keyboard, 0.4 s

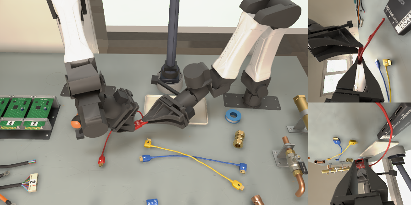R -68 647 499, 68 68 27, -39 3 92, 21. L -22 640 521, -74 23 -63, 25 97 6, 9. Camera 737, 0 74 68, 100 0 0

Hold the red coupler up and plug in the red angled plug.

R> a4 f3 w2 i1 j1 x5 L> d3 f3 w1 l1 z21
